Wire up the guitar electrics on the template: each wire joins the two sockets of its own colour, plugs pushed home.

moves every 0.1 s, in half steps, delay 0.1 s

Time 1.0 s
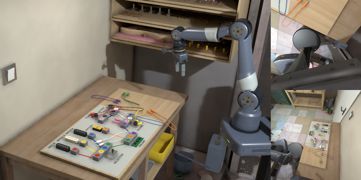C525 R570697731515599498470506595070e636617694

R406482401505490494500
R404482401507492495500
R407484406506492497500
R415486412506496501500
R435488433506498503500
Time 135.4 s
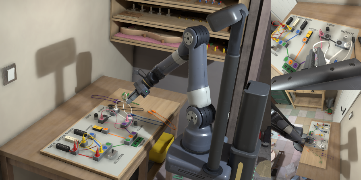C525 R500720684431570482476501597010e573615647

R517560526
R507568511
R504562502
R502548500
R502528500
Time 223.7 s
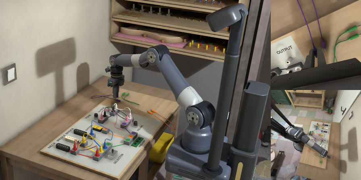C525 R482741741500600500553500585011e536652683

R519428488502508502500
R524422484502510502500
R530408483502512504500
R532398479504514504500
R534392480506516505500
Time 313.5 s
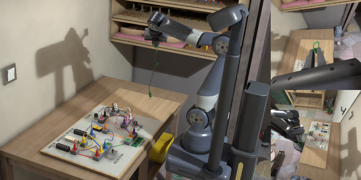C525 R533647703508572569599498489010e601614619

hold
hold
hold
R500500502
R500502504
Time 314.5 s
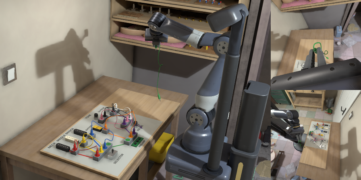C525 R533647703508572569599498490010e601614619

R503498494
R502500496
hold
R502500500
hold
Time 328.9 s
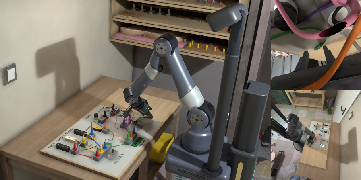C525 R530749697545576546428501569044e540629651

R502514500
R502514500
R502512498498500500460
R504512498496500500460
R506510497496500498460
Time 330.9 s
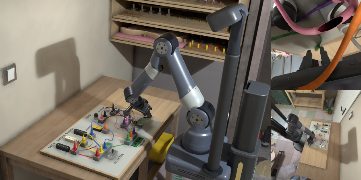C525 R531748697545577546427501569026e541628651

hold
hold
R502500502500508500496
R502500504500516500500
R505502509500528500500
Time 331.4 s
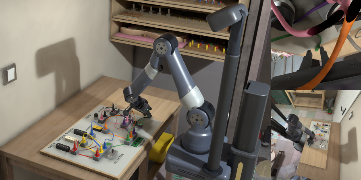C525 R531748697547576544430501572022e540629652

R507502511500538502500
R507502513500540502500
R505502511500536502500
R505508507500524500500
R504512502500510500500
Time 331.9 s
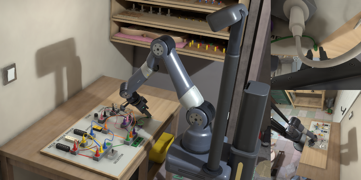C525 R532749700558577527457501590022e538632658

R502514500
R500514500
R500508500500500500500
R502502500500500500478
hold
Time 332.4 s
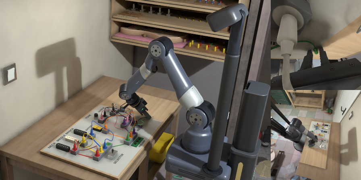C525 R532751700559577525459501591022e536635660

hold
hold
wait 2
R502484500
R502462500
R502440500
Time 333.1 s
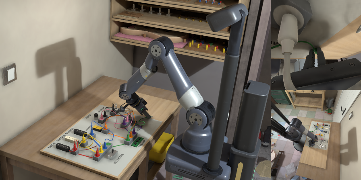C525 R532750700559577525459501591011e537634660

R502426500
R502408498
R500398496498496500500
R495404491494484495500
R490424485491470491500
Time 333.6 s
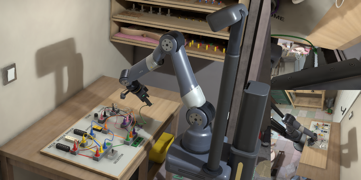C525 R531728699558577526458502591011e549624652

R484456478487458489500
R481482474485448486500
R479494470484442484500
R479498470484442482500
R479500470484442482500
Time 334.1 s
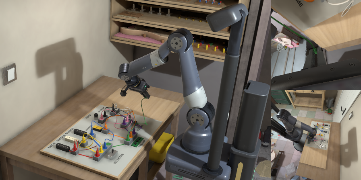C525 R527717693553575539426518564011e556619642

R479502470484442482500
R479500470486444480500
R477498469488442481500
R477500469488442479500
R479500470488444477500
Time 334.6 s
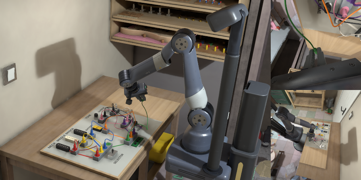C525 R520717685540574555409540512011e558617636

R479500472490444477500
R479500472492444477500
R477500469492444477500
R479500470495446475500
R479498470497444474500
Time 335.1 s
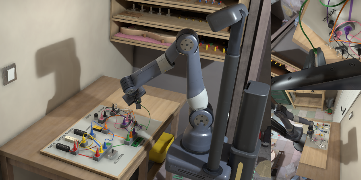C525 R514717676523572566428558462011e561616631

R479500470497446474500
R477500471497446475500
R477500471499446474500
R479500470501448474500
R477500469503448474500
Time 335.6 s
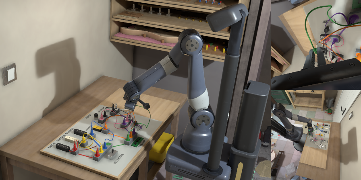C525 R508717668505570571473569433011e564615627

R479498470503448472500
R479498470505448472500
R479500470507450475500
R477500469507450475500
R477500471509450473500
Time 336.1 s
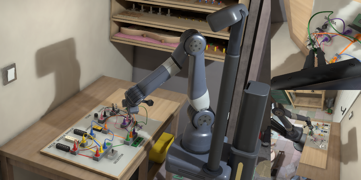C525 R501717659487568572525572436011e566615625

R477500471509450475500
R477500469511452475500
R479498470513452475500
R479500470513452475500
R479500470513452475500
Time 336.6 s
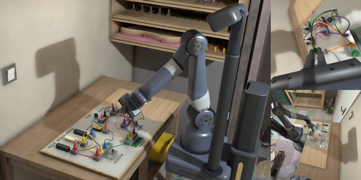C525 R495717651471567568568565465011e567615623

R477500469515454475500
R477498471517454476500
R479500470518454478500
R479500470518454478500
R479500470518456478500
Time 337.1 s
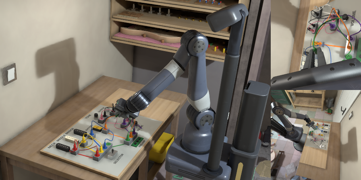C525 R488717642457566562587548509011e567615622

R477498469520456480500
R477498469522456480500
R479498470522456480500
R479500470522456480500
R481500474522460482500
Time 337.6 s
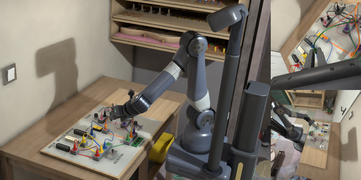C525 R482717633446564554581524554011e566615620

R488500485513476489500
hold
hold
R502498500
R502498500500500500500
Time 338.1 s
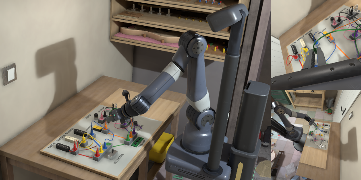C525 R479718629442564550571511570011e565615620

R500502500502496498500
R493512491509486495500
R488524483515476490500
R490544485513478491500
R495560491507486495500
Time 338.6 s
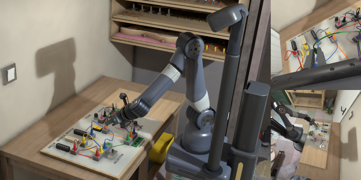C525 R477721626439564547562501578011e562616618

R498568498
R500564500
R502546502
R502528502
R502512502
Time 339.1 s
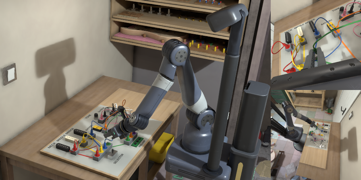C525 R476737626438564546559499581011e548623613

hold
hold
R502502500
R504506498
R504508498
R504508498
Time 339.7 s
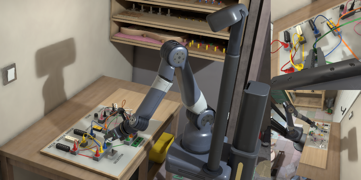C525 R477739625438564546559499581011e545624612

R506504497
R511500495
R513500495
R513500495
R508498497
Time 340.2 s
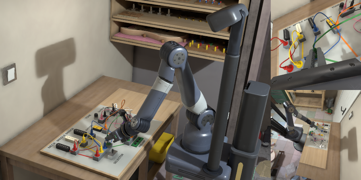C525 R478740624438564546559499581011e545624610

R504498498
R502500500
R502502500
R502504500
R502506502
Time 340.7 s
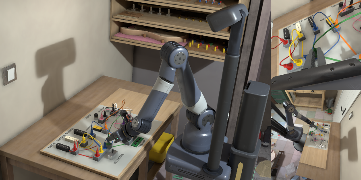C525 R480740623438564546559499581011e545624610

R502508502
R502508502
hold
hold
R502510500
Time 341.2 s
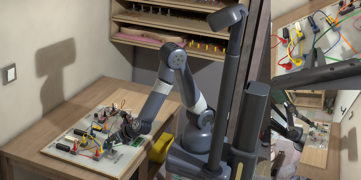C525 R480742623438563546559499581011e544625609

R502516502
R502520502
R502522502
R502526502
R502526502
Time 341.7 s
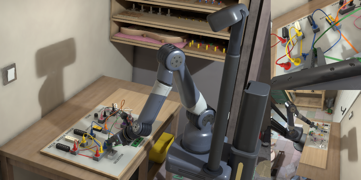C525 R480744623437562546559500581011e541627608

hold
hold
R502514502
R502510502
R502506502
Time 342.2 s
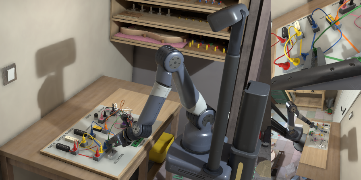C525 R479745623436561547559500581011e540628607

R502504502
hold
hold
R502502502500500498510
R502502502500500498506
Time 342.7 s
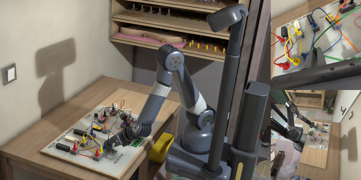C525 R479745623437563546559499581011e541627608

hold
R502500500
hold
hold
R504496498498500500513
R511488495
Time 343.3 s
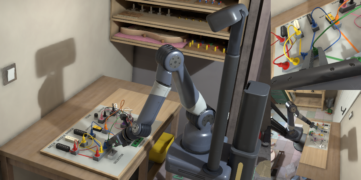C525 R480745623438563546559499581017e541627607

R517470490
R524448484
R525428489
R522410498502500498500
R527410507503500494500
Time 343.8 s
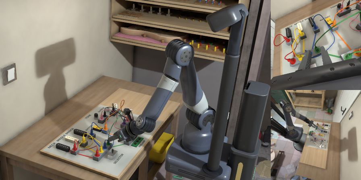C525 R484734620438563546559499581030e554620611

R543422513501502488500
R560436520500502484500
R574448526498502482500
R582456527492502481500
R584458527488502481500
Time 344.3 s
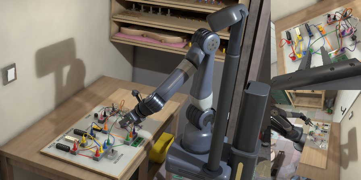C525 R498714624446571546559492580030e582612625

R582460527484500484500
R572462524481500488500
R556470518485502492500
R537482512488502495500
R519490508494500497500
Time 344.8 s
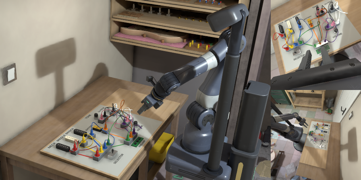C525 R518704629456583534558497581030e613617639

R508496505
hold
hold
hold
hold
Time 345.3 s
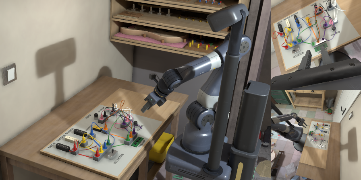C525 R521702630457584532558499581030e618619640

hold
hold
hold
hold
hold
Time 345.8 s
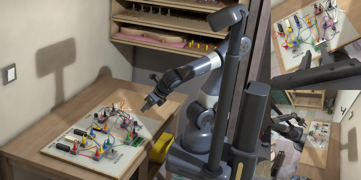C525 R521702630457584532558499581030e618619640

hold
hold
hold
hold
hold
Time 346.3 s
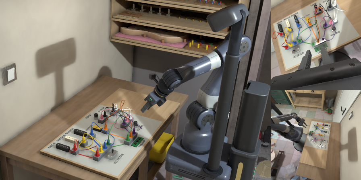C525 R521702630457584532558499581030e618619640

done
